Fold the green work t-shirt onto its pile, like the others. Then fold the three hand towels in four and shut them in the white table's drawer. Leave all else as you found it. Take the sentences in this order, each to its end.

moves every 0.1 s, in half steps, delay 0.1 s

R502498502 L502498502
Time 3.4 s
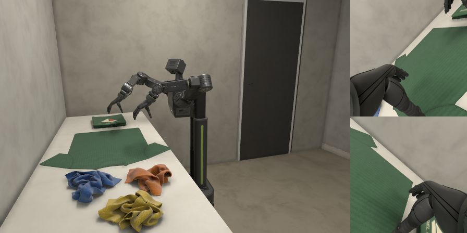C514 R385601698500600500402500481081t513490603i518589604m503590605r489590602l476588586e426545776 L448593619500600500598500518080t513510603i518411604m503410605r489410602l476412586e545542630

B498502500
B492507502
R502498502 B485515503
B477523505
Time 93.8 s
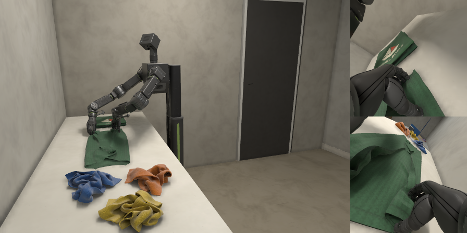C514 R342639694500600500511500401066t512500605i517578605m503579605r489579602l477578591e378574774 L385640708499600501541501409066t512500604i518422605m503422605r489422602l477422591e442570637

Rt500511500i500494500m500497500r500494500l500496501 Lt500488501i500505501m500503500r500505500l500503501
R500504502t501524499i500487500m500493500 Lt501476499i500511500m500506499
Rt502530497i500483500m500491500r500494500l500497500 L502504502t502470497i499515500m500508500r500505500l500502500
Rt501518497m500491499r500493500l499496499 Lt502479497i500511499m500507500r500504500l499502500
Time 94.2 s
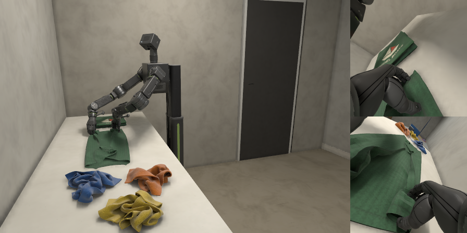C514 R342639694500600500511500401053t513510605i517575605m503576605r489574602l478573592e378574774 L385640708499600501541501409056t512493605i518426606m503424605r489426602l477426592e442570637

Rt500507498i500488499m500491499r500489500l499492499 Li500510499m500509500r500509500l499507499
R501504506t500499500i500491499m500493500r500489500l499492499 L500504502t500497499i500507499m500508500r500510500l499506499
R501504504t499494502i500497500m500498501r500496500l500498500 Lt499503501i500502500m500504500r500505501l500503499
Rt499485502i500506500m500506501r500506500l500507501 L502502500t499513502i500493500m500496500r500496501l500494500
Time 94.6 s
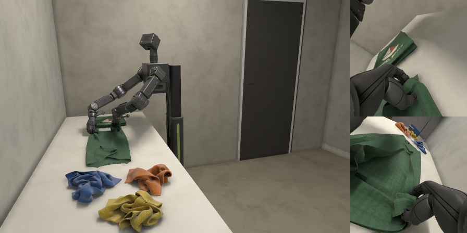C514 R342640694500600499512499401024t514527603i517562605m503564604r489562602l477563592e378574774 L385640708499600501541501409025t514474603i517439605m503435605r489435602l477435592e442570637

Rt499480502i500511501m500510501r500512500l501510500 Lt499520502i500488501m500491501r500490500l500490500
Rt500483500i500512500m500510500 Lt499520501i500488500m500491500
Rt500490500i501511500m500508500r500506500l500505499 Lt500518500i500490500m500494500l500496499
Ri501509500m500506500 Lt500514499m500498500
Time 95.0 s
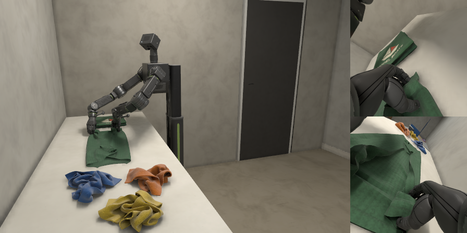C514 R342640694500600499511499401051t513508604i517571605m503572605r489573602l478572592e379574774 L385640708499600500541500409050t512490604i517428605m503427605r489427602l477426592e442570637

Rt500498500i501507500 Lt500511499i500496499
Rt500501500i500501500m500499500r500498500l500499500 Lt500501500i500501500m500503500r500502500l500501500
R502504502t500511500i500494500m500497500r500495500l500495500 L502504500t501490501i500504500m500502500r500504500l500504500
Rt501525497i500487500m500493500 Lt502472498i500512500m500506499
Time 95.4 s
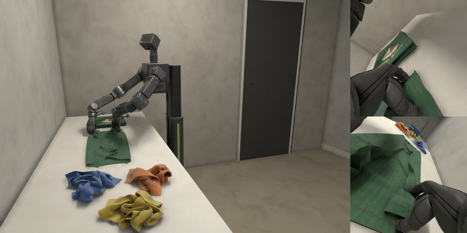C514 R342640694500600499511499401057t513506604i518575605m503575605r489573602l477574592e379574774 L385640708500600500541500409061t512499604i517425605m503426605r489427602l477426592e442570637

R502504502t503536491i500480498m500490499r500496500 L502504500t503458492i500520499m500510499
Rt502528492i500480498m500489499r500495500l500496500 Lt504456486i500523497m500513498r500504500l500503500
R501504504t501511497m500490499r500491500l500492500 Lt503471489i500519496m500514498r500509500l500508500
Rt499497502i500492499m500493500r500489500l500489500 L502502500t501492497i500512497m500511499r500513500l500513500
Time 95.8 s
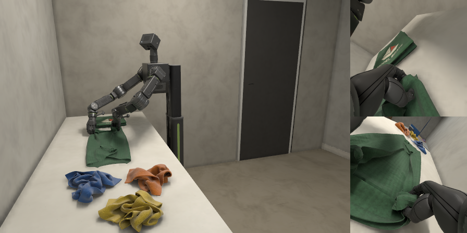C514 R343640693500600499511499401011t515539598i518560604m503564604r489567602l477568592e379574773 L385641708499600500541501409009t514462598i518442604m503437604r489432602l477430592e442570637

Rt499492504i500496500r500491500l500491500 L502504500t500503502i500507499m500507500r500512500l500512500
R501504504t499493503r500493500l500494500 Lt499505503i499505500r500509500l500509500
Rt499494502i500499500l500496500 Lt499506503i499503500m500503500
R501504504t499495502m500500501r500497500 Lt499506503i500502500r501504500l500503500
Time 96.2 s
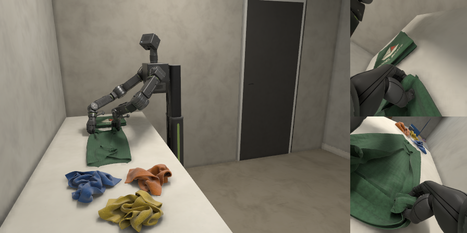C514 R342640693500600500511500401014t513531602i518556604m503559604r489556602l477558592e379574773 L385641708499600501541501409009t514466601i518444605m503443604r489445602l477444592e442570637

Rt500496502i500500501 Lt499506502i500501500l500502500
Rt500496501 L502506500t499505502m500501501
Rt500495501i500503501m500502501r500503500l500503500 Lt499508502i500498501m500498501r500498500l500497500
Rt500490500i500507500m500505500r500509500l500509500 Lt499514502i500492501m500493501r500491500l500490500
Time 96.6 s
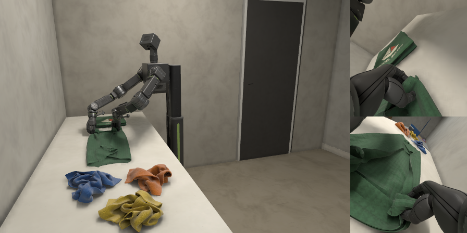C514 R342640693500600499511500401019t513526604i518556605m503559605r489554602l477556592e379573773 L385641708499600501541501409013t514470602i517445605m503444605r490447603l476446592e442570637

Rt500487500i500510500m500507500r501510500l500511500 L502504498t499517502i500489501m500490500r500488500l501488500
R502504502t500489500i500510500m500507500r500510500l500509500 Lt499517501i500488500m500490500r500489499l501489500
Ri500510501m500506500l500505500 Lt500516501i500490500m500493500
Ri500509501m500505500 Lt500514501i500493500m500497500r500497500l500497500
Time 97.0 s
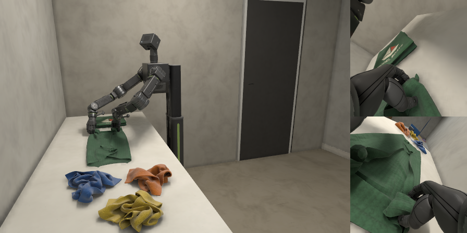C514 R342640693500600500511500401038t513514604i518563604m503565605r489565602l477567592e379573773 L385640708499600500541501409035t512482604i517435605m503434605r490435602l477433592e442570637

Lt500512501m501500500
Rt500502501i500502501m500499501r500498500l500498500 Lt500503501i500501500m500503500r500502500l500502500
Rt500509499i500496500m500498500r500494500l500495500 Lt501492500i500503500m500501500r500504500l500504500
Rt501520497i500490499m500495500 L504506497t502477496i500511499m500504499
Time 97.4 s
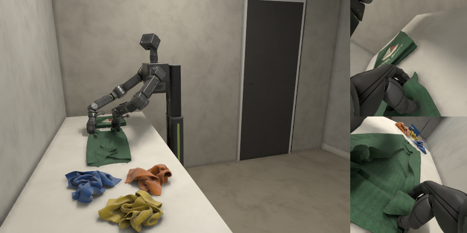C514 R342640693500600499511499401041t513513605i517566605m503568605r489566602l477567592e379574773 L385640708500600500541500409044t512489605i517432605m503434605r490434602l477433592e442570637

Rt502529491i500484497m500492498l500496500 Lt503464489i500518497m500508498
R500504502t502526491i500484496m500491498r500496500l500496500 L502504500t505460483i500521495m500511497r500502500l500502500
R501504504t501513496i500489498m500493499r500495500l500495500 Lt503475488i500516496m500510498r500505500l500505500
R501504504t500502500i500494499r500495500l500495500 L502502502t501489495i500511497r500506500l500506500
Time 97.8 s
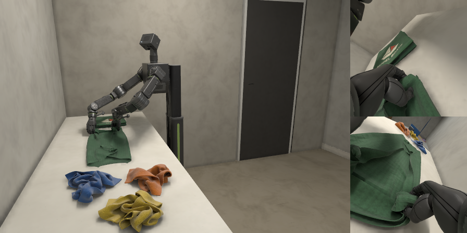C514 R343640693500600500511500401006t514539598i518555603m503559603r489560602l476562592e379574773 L386641707500600500541501409005t515460598i518444603m503441603r490438602l477436592e442570637

Rt500495503i500496500m500499501r500497500l500497500 Lt500497500i500507499m500504500l500504500
R502504502t499485505i500505501m500501501r500501500l501500500 L504504499t498520507i500498502m500501502r500501500l500501500
Rt499483505i500503502m500500502 Lt498523507
Rt499489503i500502501r500499500l500499500 Lt498515505i500495501r500502500l500502500
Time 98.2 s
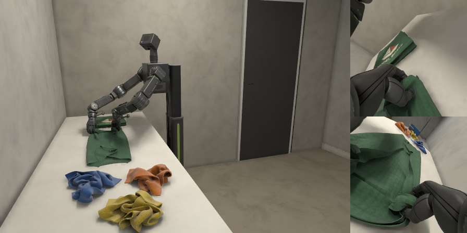C514 R343640693500600500511500401014t513530603i518555604m503558604r489557602l477558592e379573772 L386641707499600501541501409012t514468602i518444605m503442605r490442602l477441592e443570637

R502504500t500502500m500501501r500496500l500497500 Lt499501501i500499500r500505500l500505500
Rt501518495i500495499m500497499l500496500 L502506498t501490498i500505499m500502499r500505500
Rt503528490i500490497m500494498 Lt501484495i500509498m500504498
R500504502t503528487i499488496m500493498r500498500 Lt502481492i500510497m500505498
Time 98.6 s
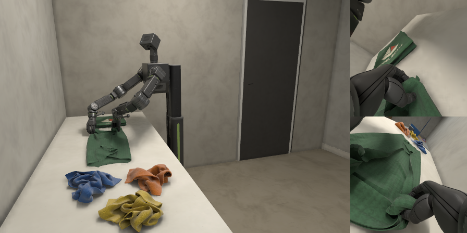C514 R343640692500600500511500401010t513532603i518553604m503556604r489554602l477556592e379573772 L386640707499600500541500409013t513470603i518445605m503443605r490446602l477445592e443570637

Rt504526485i499485494m500492497r500498500l500498500 L502504502t503474486i499515495m501508497r500502500l500502500
R501504504t504525485i499483494m500492497r500497500 Lt504473484i499516494m501508497
Rt505526483i500482493m500492497l500498500 L504504499t504472483i499517493m501509497
Rt505527482i500481492m501491497r501497500l500498500 Lt504472482i500518493m500509497r500502499
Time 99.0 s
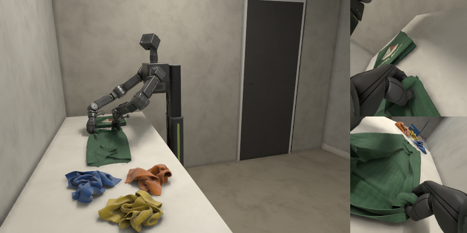C514 R343640692500600500512500401002t513538601i517553604m503553604r489553603l477553592e379573772 L386641707499600500541501409004t513464601i517447604m504446604r490447603l477447592e443570637

R500504502m501490497l500498500 Lt505471482i500519493m500510497r500503499l500501500
R502504502r500497499 L502504500t505471481i499520492l500502500
Rt503528481i496481492l500499500 L504504499m500511496r500503500
R504504501m500490496l500499500 Li499521492r500504500l500502500
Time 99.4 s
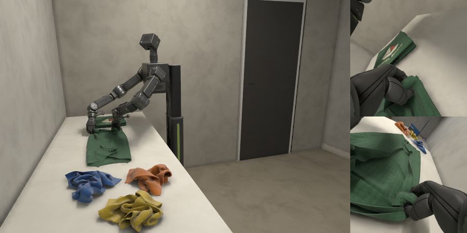C514 R342640692500600500511500401002t515538601i521552604m504553604r489550602l477551592e379573771 L386641707499600501541501409003t513463602i515447604m503446604r489448602l477448592e443570636

Rt504528481i497480492r500499500
Rm500490496 Lt506471481
R500504502 Lt506470480
Ri504480492r500499500l500499500 L502506500i503521491m501511496
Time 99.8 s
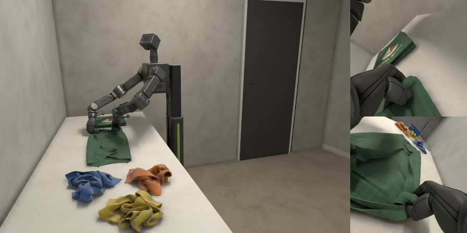C514 R343640692500600500511500401001t512538601i513552604m503552604r489549602l477550592e379573771 L386641706499600501541501409003t513463602i513447604m503447604r489450603l477450592e443570636

Rt506529481m501490496 Ll500501500
Ri502479492 L502506500r500503499
Rr500499500 Lt503469479
Rm500489495 Li491518492m501512495
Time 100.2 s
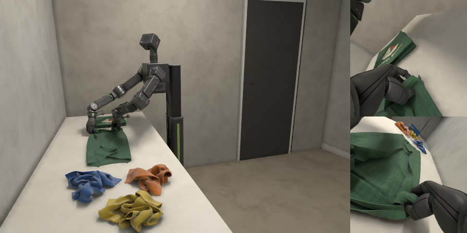C514 R342640691500600500511500401002t515538601i519552605m504553605r489548602l477550592e379573771 L386641706499600501541501409003t516463602i526449604m503447605r489450603l477450592e443570636

Ri503478491
Li492519492
Li495521491
hold
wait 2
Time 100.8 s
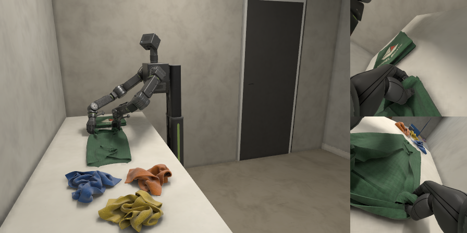C514 R343640691500600500512500401001t512539601i513552605m503552605r489548602l477550592e380573771 L386641706499600501541501409003t514463602i519448605m503447605r489450603l477451592e443570636

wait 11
R499496504 L500496502
R499486506 L500484502
R498470511l500499500e479486528 L501468506498500498500
R499454516e471480540 L502450512
R500436522 L501434518
